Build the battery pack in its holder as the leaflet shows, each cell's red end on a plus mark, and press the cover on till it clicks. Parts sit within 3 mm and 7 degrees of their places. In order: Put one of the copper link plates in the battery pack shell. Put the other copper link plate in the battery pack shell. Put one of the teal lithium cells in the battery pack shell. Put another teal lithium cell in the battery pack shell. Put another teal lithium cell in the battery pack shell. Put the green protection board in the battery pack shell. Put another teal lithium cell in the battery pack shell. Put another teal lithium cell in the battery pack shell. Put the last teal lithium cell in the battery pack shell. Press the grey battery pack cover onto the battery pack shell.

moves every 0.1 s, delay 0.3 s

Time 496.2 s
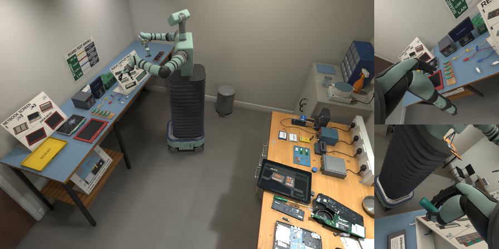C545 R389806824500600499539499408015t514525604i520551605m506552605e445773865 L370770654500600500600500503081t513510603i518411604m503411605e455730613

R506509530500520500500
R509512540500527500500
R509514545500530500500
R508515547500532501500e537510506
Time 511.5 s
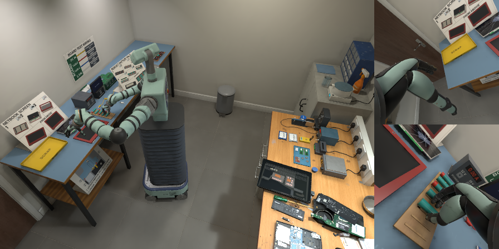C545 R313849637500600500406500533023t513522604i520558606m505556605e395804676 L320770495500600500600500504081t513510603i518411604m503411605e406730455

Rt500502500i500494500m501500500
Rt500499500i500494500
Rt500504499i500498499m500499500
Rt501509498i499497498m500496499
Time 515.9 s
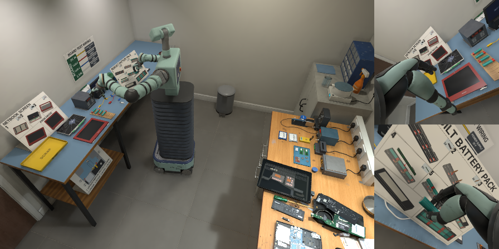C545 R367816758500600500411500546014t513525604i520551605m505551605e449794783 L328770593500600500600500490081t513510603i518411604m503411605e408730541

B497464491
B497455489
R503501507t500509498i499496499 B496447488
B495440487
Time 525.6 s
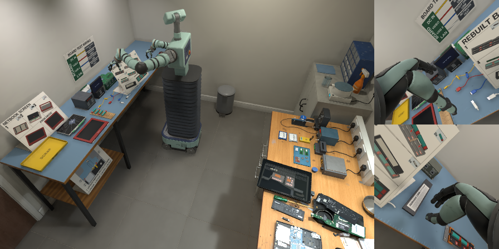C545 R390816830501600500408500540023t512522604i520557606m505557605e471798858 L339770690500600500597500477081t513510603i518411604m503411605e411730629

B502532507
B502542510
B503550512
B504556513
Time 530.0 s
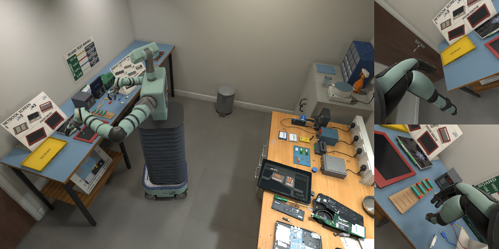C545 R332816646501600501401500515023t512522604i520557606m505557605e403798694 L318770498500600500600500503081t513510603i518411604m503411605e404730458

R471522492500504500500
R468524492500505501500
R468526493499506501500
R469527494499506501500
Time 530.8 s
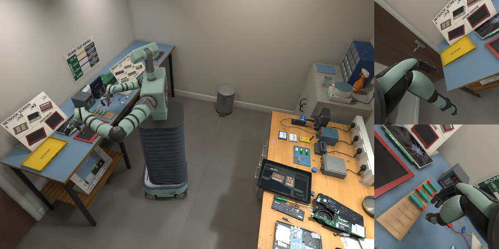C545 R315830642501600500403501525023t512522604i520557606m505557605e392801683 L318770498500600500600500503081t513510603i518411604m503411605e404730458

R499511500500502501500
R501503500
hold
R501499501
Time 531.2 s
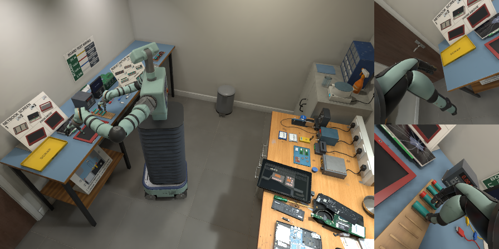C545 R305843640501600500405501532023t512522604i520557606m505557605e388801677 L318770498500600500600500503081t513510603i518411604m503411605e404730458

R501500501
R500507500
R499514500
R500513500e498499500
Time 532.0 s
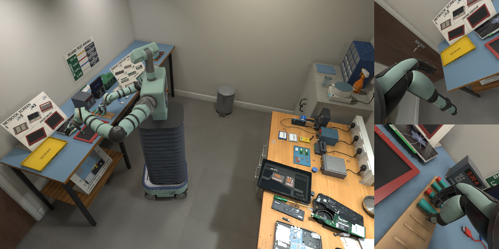C545 R304849640500600500406500533023t512522604i520557606m505557605e388802676 L318770498500600500600500503081t513510603i518411604m503411605e404730458

Ri500494500m500497501
Rt500505500i500493499
Rt500501499i500498499
R501499501t501506498i499497499m500499499
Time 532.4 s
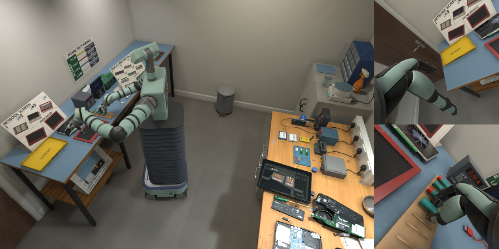C545 R304850640499600500406499533018t512524604i520554606m505554605e388802676 L319770498500600500600500503081t513510603i518411604m503411605e404730458

Rt501510497i499496499m500497499
hold
R501498501m500497499
R501494501
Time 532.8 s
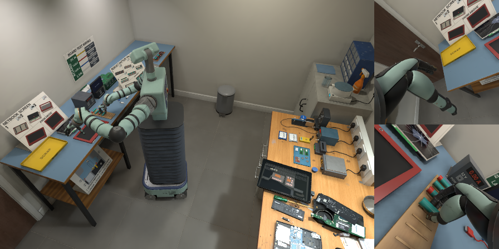C545 R304850640500600500406500533016t512524605i520552605m505552605e388802676 L319770498500600500600500503081t513510603i518411604m503411605e404730458

R501487501
R501478501
R503472503
R513470515
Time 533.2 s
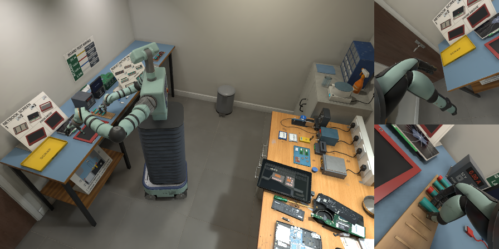C545 R304850640500600500406500533014t512525604i520552606m505552605e388802676 L318770498500600500600500503081t513510603i518411604m503411605e404730458

R523472527
R528474533e523494531
R530477534e525491532
R531480535
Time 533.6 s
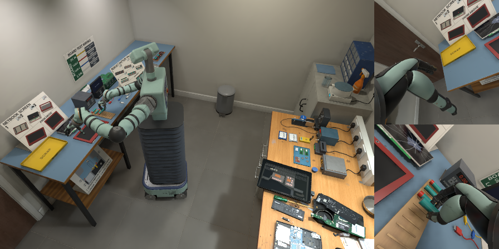C545 R306839643500600500406500533014t512525604i520552606m505552605e390801680 L318770498500600500600500503081t513510603i518411604m503411605e404730458

R531482536500500499500
R531483536
R531483537
R531483537
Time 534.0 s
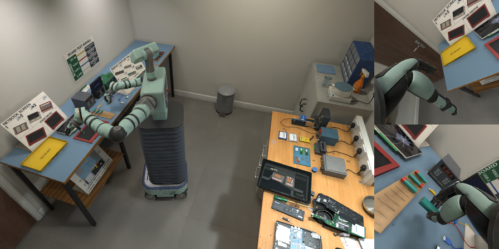C545 R319829657499600500406499533014t512525604i520552606m505552605e401798693 L319770498500600500600500503081t513510603i518411604m503411605e404730458

R530484537
R530484538
R529485538
R525489536
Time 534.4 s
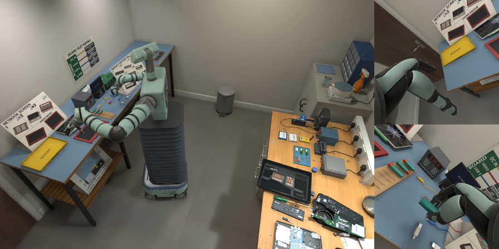C545 R332822673499600500405500533014t512525604i520552606m505552605e416790706 L318770498500600500600500503081t513510603i518411604m503411605e404730458

R519493533
R510496520
R503498507
hold
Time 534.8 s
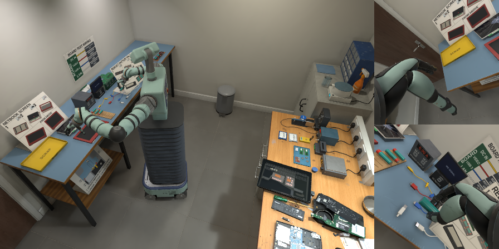C545 R344816690500600499405500533014t512525604i520552606m505552605e433778715 L319770498500600500600500503081t513510603i518411604m503411605e404730458

hold
hold
Rt501508498m500496498
R502498499
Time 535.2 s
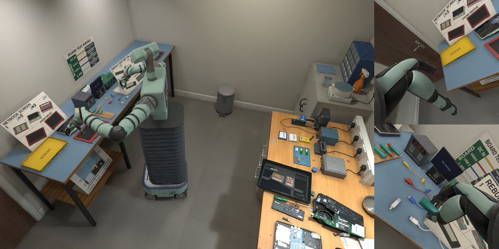C545 R346816695500600500406500533014t512525604i520552606m505552605e437775716 L318770498500600500600500503081t513510603i518411604m503411605e404730458

hold
hold
hold
R501498499 B500499500
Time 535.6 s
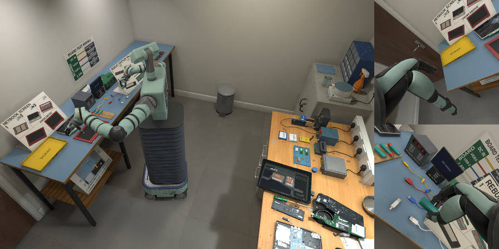C545 R346816695500600500406500533014t512525604i520552606m505552605e437775716 L318770498500600500600500503081t513510603i518411604m503411605e404730458

B498495500
B496489500
B493482500
B491476500
B489471501
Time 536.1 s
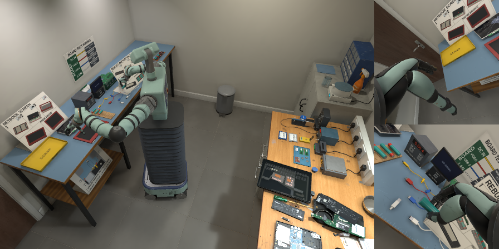C545 R346815695500600500406500533014t512525604i520552606m506552605e438775717 L318771498500600500600500503081t513510603i518411604m503411605e404730459

B487466501
B486461500
B484455500
B482451501
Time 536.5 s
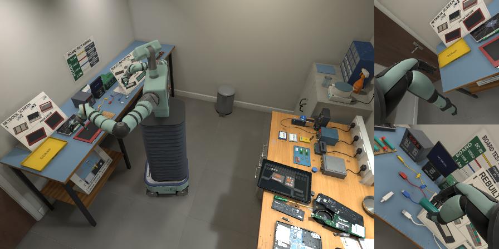C545 R350815705500600500405500533014t512525604i520552606m506552605e441775727 L322770509500600500600500503081t513510603i518411604m503411605e408730469

B480447501
B479444501
B478440501
B477438500
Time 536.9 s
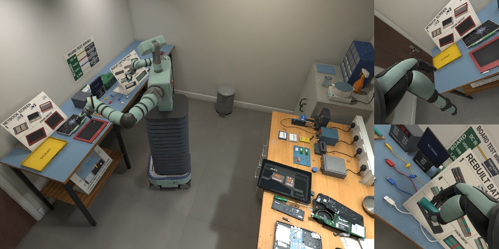C545 R356815724500600500405500533014t512525604i520552606m506552605e447775747 L329771527500600500600500503081t513510603i518411604m503411605e414730488

B476436500
B476434501
B476432501
R501499501 B475432501
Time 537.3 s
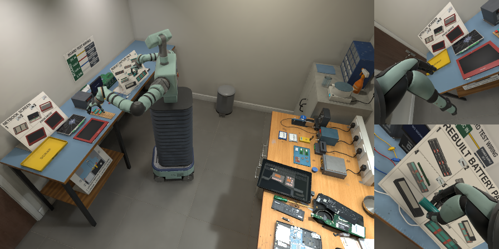C545 R365815751500600500405500532014t512525604i520552606m506552605e456775773 L338770554500600500600500504081t513510603i518411604m503411605e424730514

B475432501
B475433501
B475434500
B476436500
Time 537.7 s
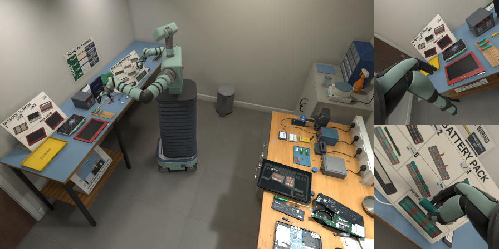C545 R374816781500600500405500532014t512525604i520552606m506552605e465775803 L348770584500600500600500504081t513510603i518411604m503411605e433730544

B477438501
B478441501
B480444501
B481447501
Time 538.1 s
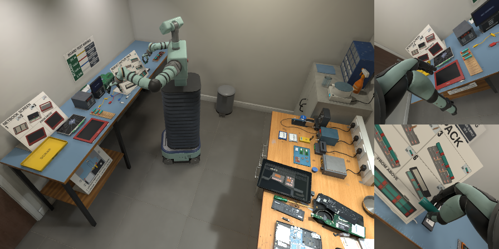C545 R383816807500600500405500532014t512525604i520552606m506552605e475775832 L357770610500600500600500504081t513510603i518411604m503411605e443730574

B482451500
B483456500
B485461501
B488466501
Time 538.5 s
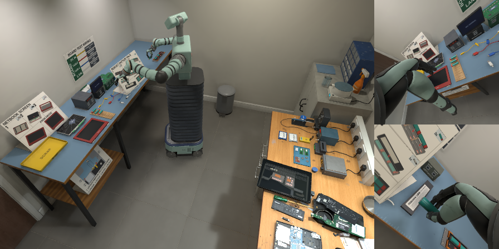C545 R392816836500600500405500532014t512525604i520552606m506552605e482775858 L366770639500600500600500504081t513510603i518411604m503411605e452730599

B490471500
B491476500
B493482500
B496489500
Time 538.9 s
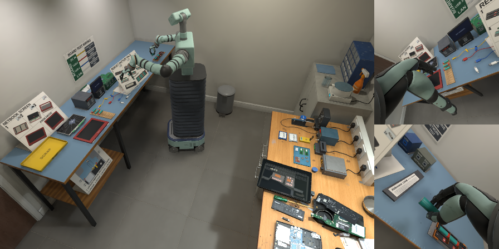C545 R398816854500600499405500531014t512525604i520552606m506552605e488775876 L372770657500600500600500504081t513510603i518411604m503411605e458730617

B498495500
hold
Rt502508498i499495498
hold
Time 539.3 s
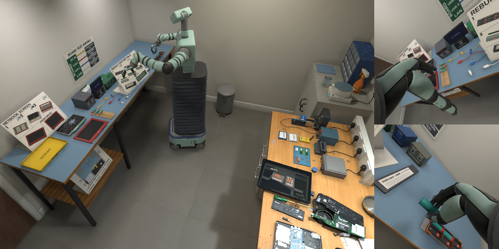C545 R400816862500600499405500532014t512525604i520552606m506552605e491775884 L375770665500600500600500504081t513510603i518411604m503411605e461730625

hold
hold
R504504519
R506510536
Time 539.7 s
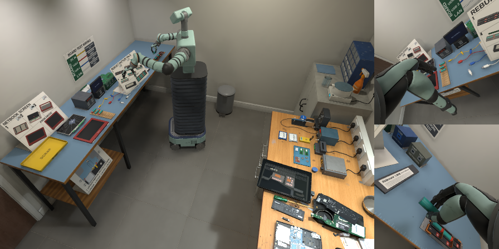C545 R400815862500600500405500532014t513525604i520551605m506552605e491775884 L375770665500600500600500504081t513510603i518411604m503411605e461730626

R507513545
R507514549
R507514550
R507514550
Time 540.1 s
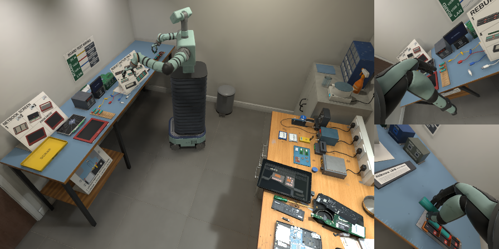C545 R401817867500600500405500532014t513525604i520552605m506552605e494775884 L375770665500600500600500504081t513510603i518411604m503411605e461730626

R507515551
R507515550e498501500
R507515550e494505499
R507516549
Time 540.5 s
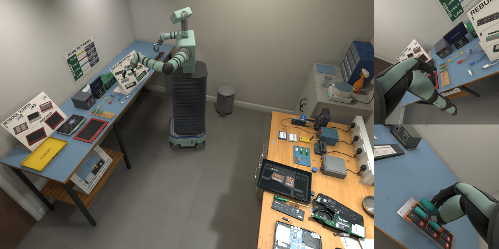C545 R404825892500600499405501531014t513525604i520552605m506552605e499772885 L375770665500600500600500504081t513510603i518411604m503411605e461730626

R507517548
R507518546
R505521533
R502521517
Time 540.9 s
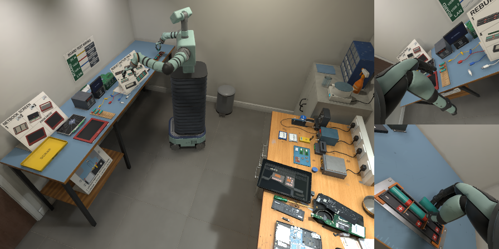C545 R406833914500600499405500531014t513525604i520552605m506552605e496774885 L375770665500600500600500504081t513510603i518411604m503411605e461730626

R501513505
Rt500508498i499496499m499496498
R501498499
hold
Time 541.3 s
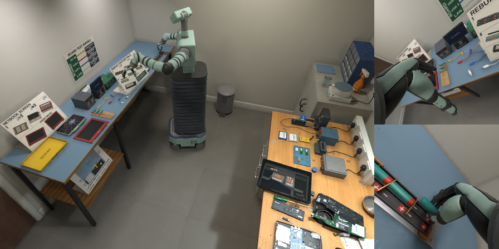C545 R408842929500600499405500531014t513525604i520552605m506552605e488779883 L375770665500600500600500504081t513510603i518411604m503411605e461730626

R501498499
R501501499501499500500
R500503499
R500504499500499500500
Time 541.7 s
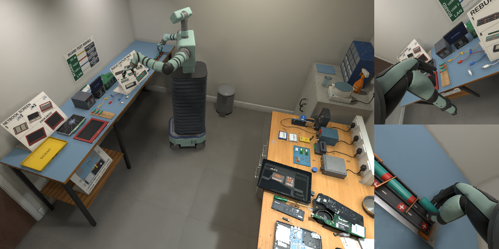C545 R408844929500600500405500531014t513525604i520552606m505551605e487780882 L375770665500600500600500504081t513510603i518411604m503411605e461730626

R501504499
R500502498
R500502497
R501503498
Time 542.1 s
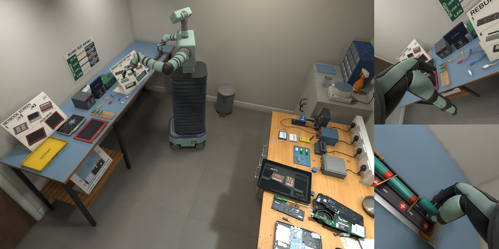C545 R408845929500600500405500530014t513525604i520552606m505551605e487781882 L375770665500600500600500504081t513510603i518411604m503411605e461730626

R501505499
hold
hold
hold
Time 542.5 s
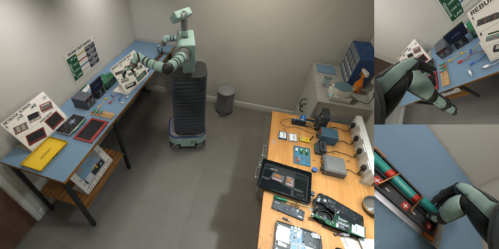C545 R408848928500600500405500530014t513525604i520552606m505551605e486782881 L375770665500600500600500504081t513510603i518411604m503411605e461730626

R501498499
Rt499506499i500497499m500497499
Rt500502500i500499500m500499500
Rt500499500i500501500m500501500
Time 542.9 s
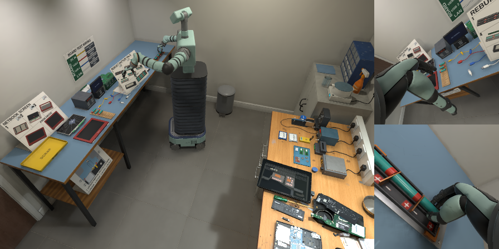C545 R408849928500600500405500530014t513525604i520552606m505551605e485783881 L375770665500600500600500504081t513510603i518411604m503411605e461730626

Ri500502500m500501500
Rt500498500i500502500m500502500
Ri500502500m500502500
Rt500499500i500503500m500502500
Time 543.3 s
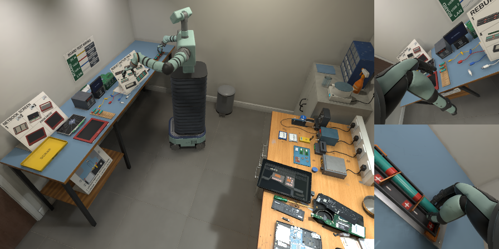C545 R408849928500600500405500530017t512523605i520553606m505552605e485783881 L375770665500600500600500504081t513510603i518411604m503411605e461730626

Rm500502500
R501497500
R501493500
R501486499t500503500i500497500m501498500
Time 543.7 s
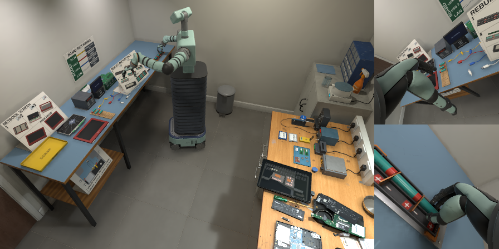C545 R408849928500600500405500530020t512522605i520555606m505554605e485783881 L375770665500600500600500504081t513510603i518411604m503411605e461730626

R501477499500503500500t501505499i500497499m500499500
R501467499500506500500t500503500i500497500m500499500
R500457500500509500500t500504500i500498500m500499500
R499451500500511500500t500506498i499497499m500497499
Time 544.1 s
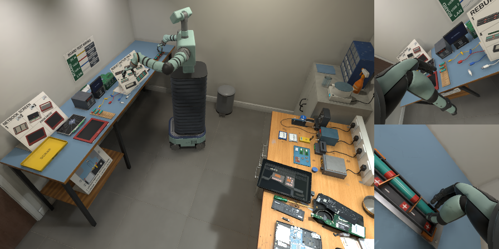C545 R408846928500600500405500530021t512523605i520556606m505555605e487781882 L375770665500600500600500504081t513510603i518411604m503411605e461730626

R499448500500512501500t500499500i499500500m500499500
R499447500500512500500t500498500i500501500
R499447499499513500500e504470507
R499448500499513500500
